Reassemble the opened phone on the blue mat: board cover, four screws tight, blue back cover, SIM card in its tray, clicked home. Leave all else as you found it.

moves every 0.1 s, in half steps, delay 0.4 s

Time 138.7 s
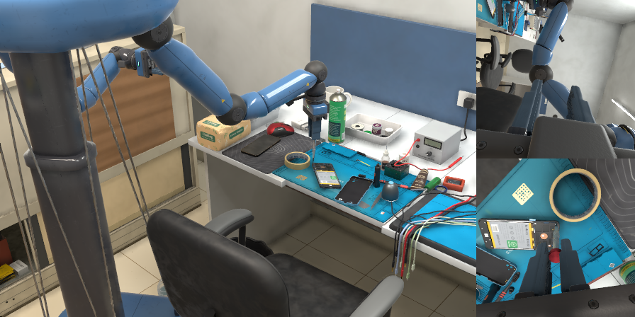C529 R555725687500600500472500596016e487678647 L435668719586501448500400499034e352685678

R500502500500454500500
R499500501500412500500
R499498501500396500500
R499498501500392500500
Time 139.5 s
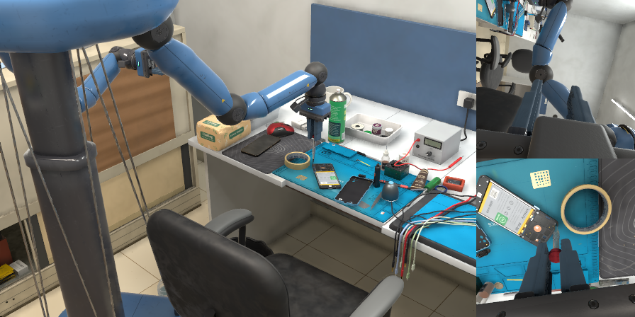C529 R555726688500600500414500551016e487678647 L435668719586501449500400499034e352685678

R497500500500438500500
R500500500500480500500
R500500500500496500500
hold
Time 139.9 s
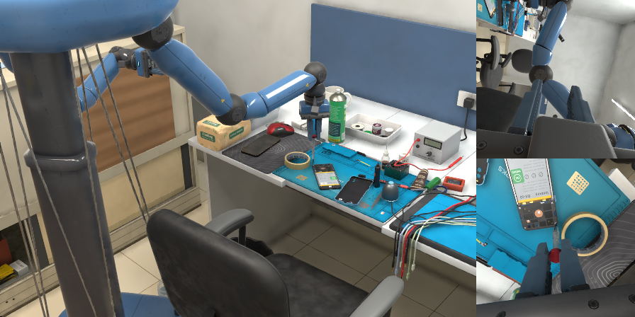C529 R555726688500600500404500473016e487678647 L435668719586501448500400499034e352685678

hold
R500498500
hold
hold
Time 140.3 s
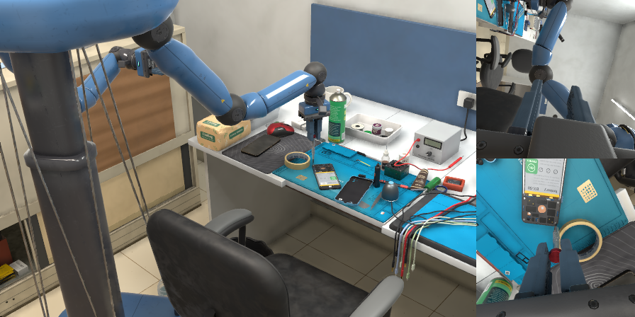C529 R555726688500600500407500464016e487678647 L435668719586501449500400499034e352685678

R500496500
R500494500
R500494500
R500494500500494500500
R499496499500460500500
R499498499500426500500
R499498499500410500500
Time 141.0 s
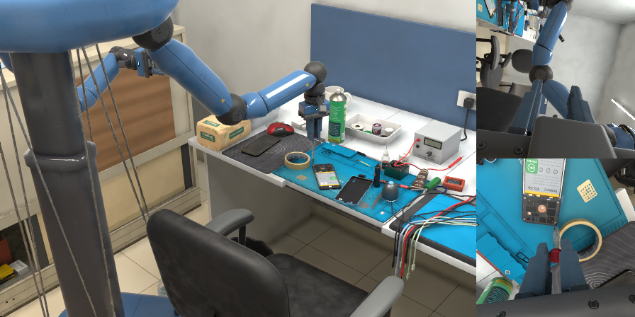C529 R555726688500600500407500464016e487678647 L435668719586501448500400499034e352685678

R499498499500408500500
R499500499500408500500
R499500499500408500500
R499500499500408500500
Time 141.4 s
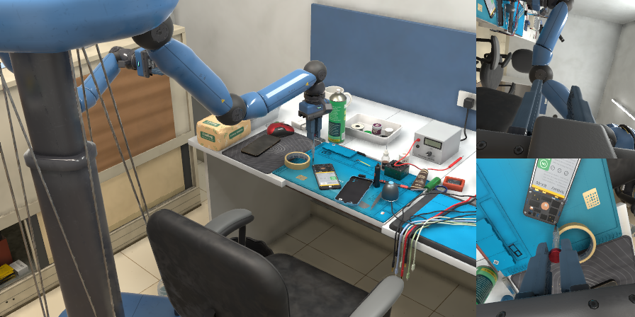C529 R555725687500600500427500432016e487678647 L435668719586501448500400499034e352685678

R499500499500414500500
R500500500500446500500
R500498500
hold
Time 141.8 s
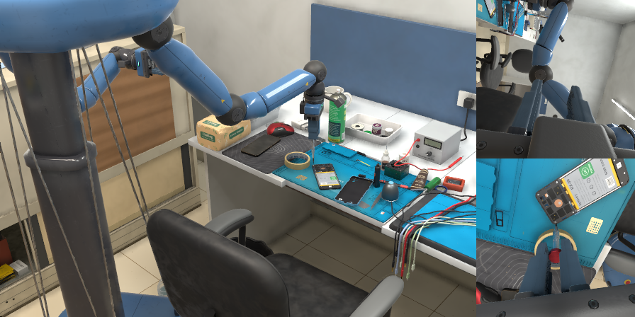C529 R555725687500600500489500401016e487678647 L435668719586501449500400499034e352685678

hold
R499500499500500500500
hold
hold
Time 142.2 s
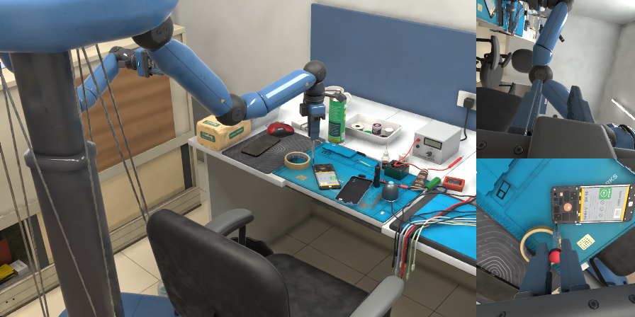C529 R555725687500600500521500402016e487678647 L435668719586501449500400499034e352685678

hold
hold
R499500501
hold
R500502500
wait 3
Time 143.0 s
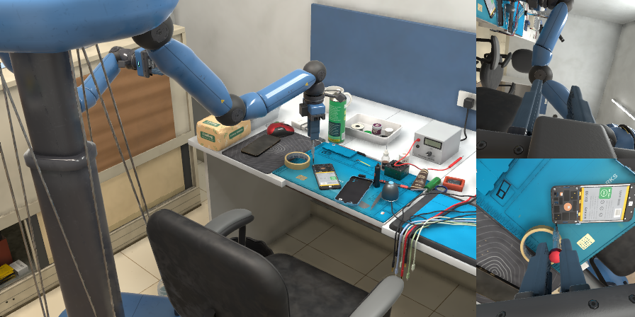C529 R554725687500600500521500402016e487678647 L435668719586501449500400499034e352685678

R500496500
hold
hold
R500500500
hold
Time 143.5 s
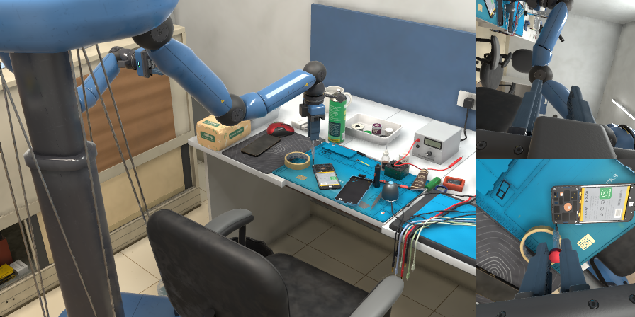C529 R555725687500600500521500402016e487678647 L435668719586501448500400499034e352685678

R500500500
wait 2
R500506500
R500512500
R500512500
R500510500500506500500
R500510500500538500500
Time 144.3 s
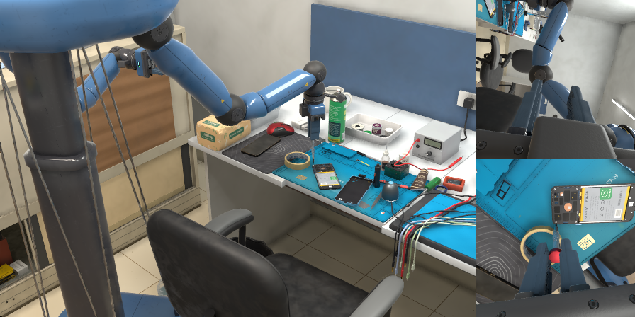C529 R555726687500600500521500402016e487678647 L435668719586501448500400499034e352685678

R500510500500572500500
R501510501500590500500
R501508501500586500500
R500500500500554500500
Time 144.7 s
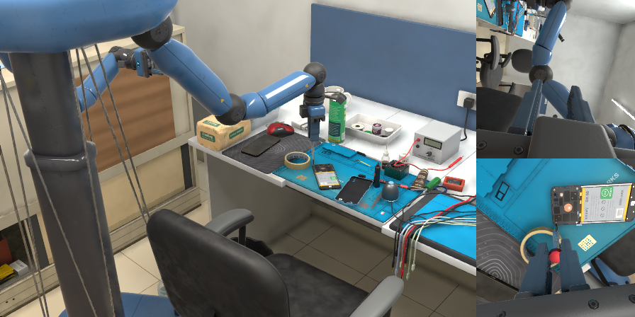C529 R555727687500600500509500400016e487678647 L435668719586501449500400499034e352685678

R500492500
R500490500
hold
hold
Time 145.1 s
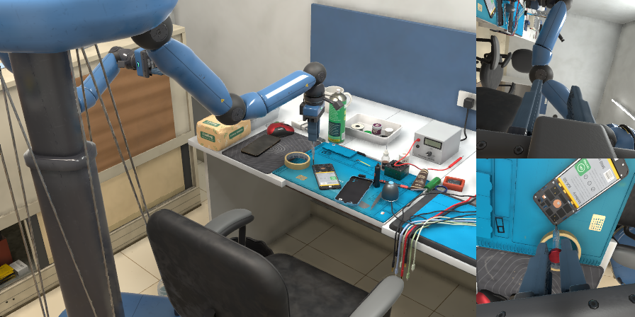C529 R555727688500600500455500411016e487678647 L435668719586501449500400499034e352685678

hold
hold
hold
R500506500
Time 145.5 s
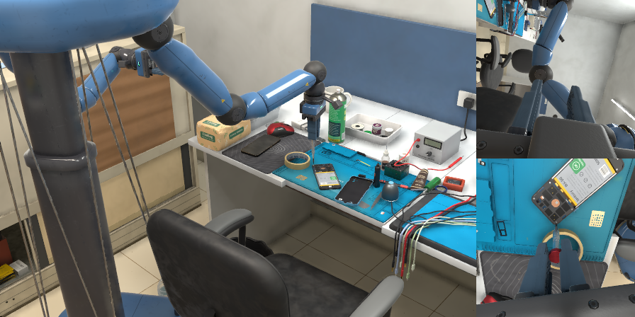C529 R555725688500600500454500411016e487678647 L435668719586501448500400499034e352685678

R500512500
R499512499
R499510499500506500500
R500510500500538500500
R501510499501570501500
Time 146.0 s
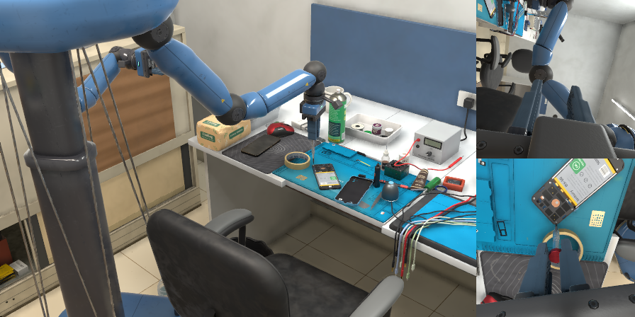C529 R555726688500600500454500411016e487678647 L435668719586501449500400499034e352685678

R501510499501584501500
R503510500500586503500
R501510501499586501500
R501510499500588500500
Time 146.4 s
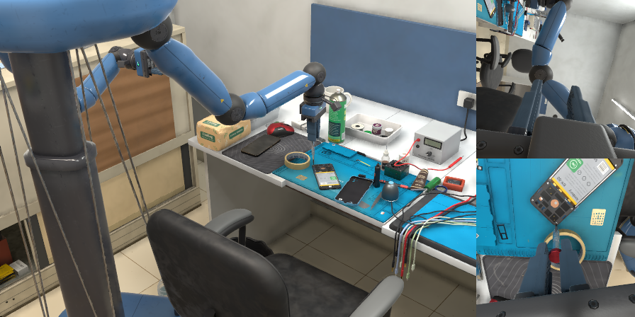C529 R555727688501600500438501422016e487678647 L435668719586501449500400499034e352685678

R501510499500588500500
R500508497500582500500
R499500499500550500500
R500492497501518501500
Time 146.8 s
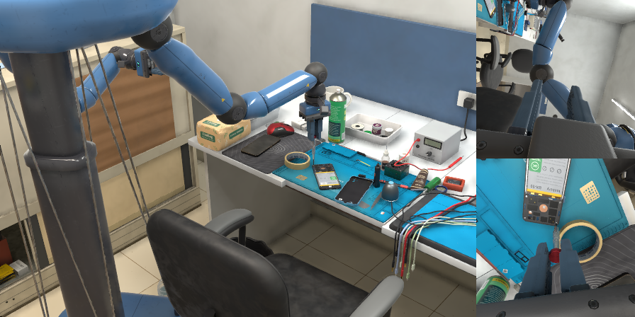C529 R555727688500600500403500475016e487677647 L435668719586501449500400499034e352685678

R500490497
hold
hold
hold
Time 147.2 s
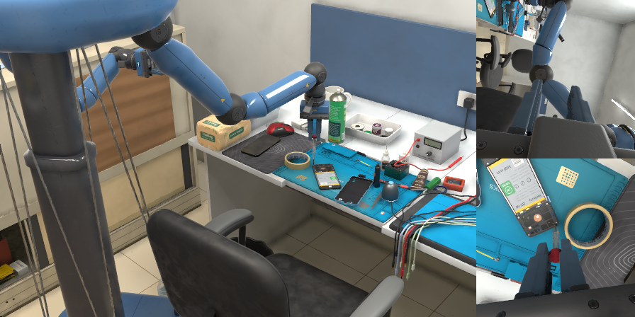C529 R556727688501600500402500521016e487678647 L435668719586501449500400499034e352685678

hold
hold
R501506501
R501512501
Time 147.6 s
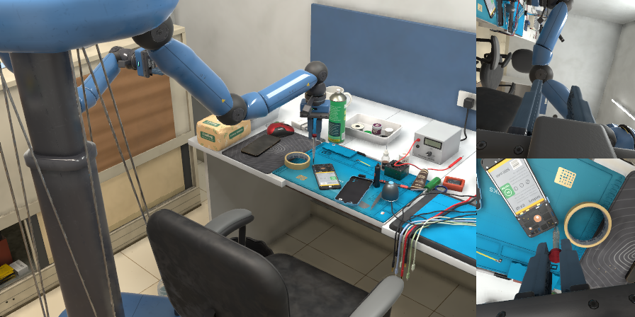C529 R556725687500600501402500522016e487678647 L435668719586501448500400499034e352685678

R500510500
R499510501499506499500
R500510500500536500500
R500510500500568500500
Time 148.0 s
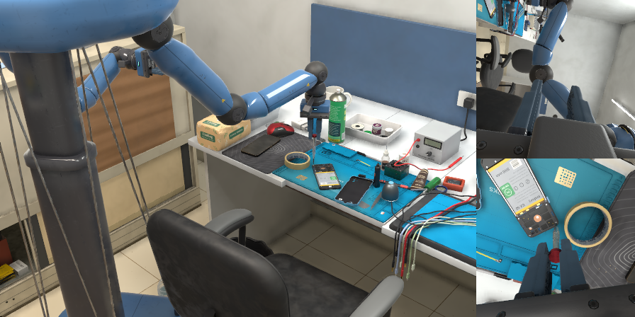C529 R556727687500600501402500522016e487678647 L435668719586501449500400499034e352685678

R503510497500584503500
R503510497500588503500
R499510496500586500500
R499510496500586500500
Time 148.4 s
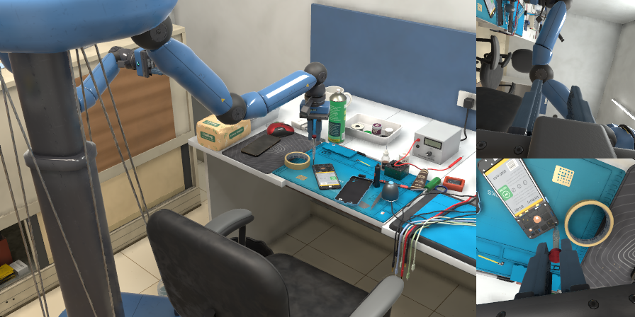C529 R556727688501600501408500540016e487677647 L435668719586501449500400499034e352685678

R499510499499588501500
R499508499499582501500
R496500499500550500500
R497490497501518501500
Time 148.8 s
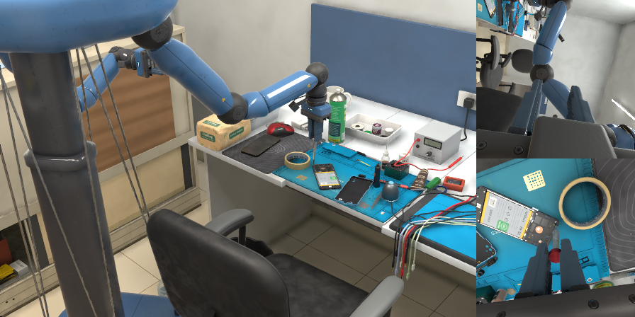C529 R556727687501600501451500587016e488678647 L435668719586501449500400499034e352685678

hold
hold
hold
R500498500
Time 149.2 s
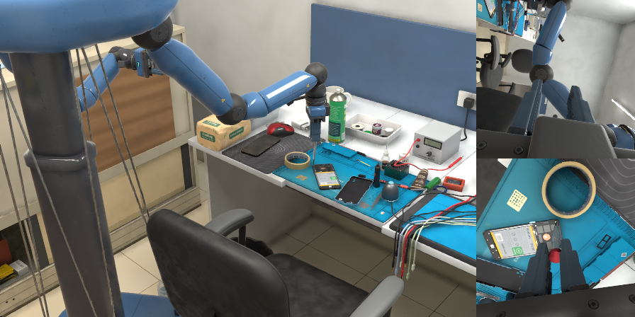C529 R556727687501600500495500600016e487678647 L435668719586501449500400499034e352685678

R500498500
hold
R500500500
R501504499
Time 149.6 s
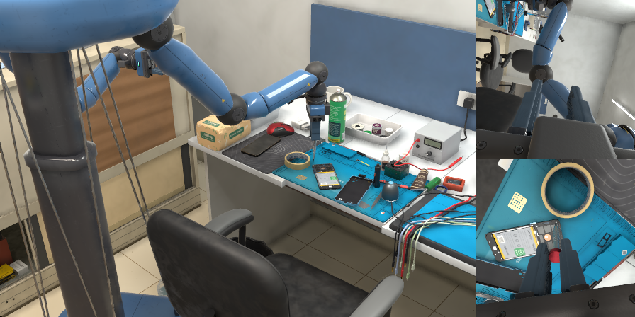C529 R556725687500600500496499600016e488678647 L435668719586501449500400499034e352685678

R503506500
R503510500
R500512500
R496510499
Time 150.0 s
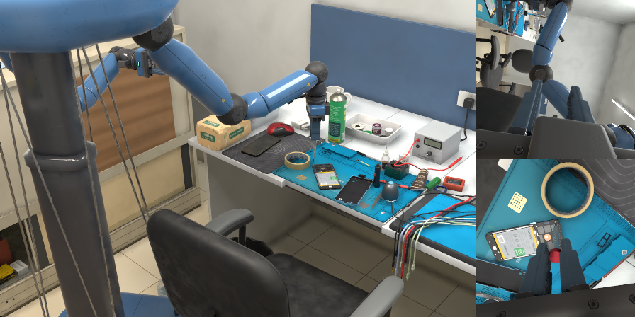C529 R556726687500600500496500600016e488678647 L435668719586501448500400499034e352685678

R493510499500508500500
R494510500499540501500
R494510500499572501500
R497510500500588503500
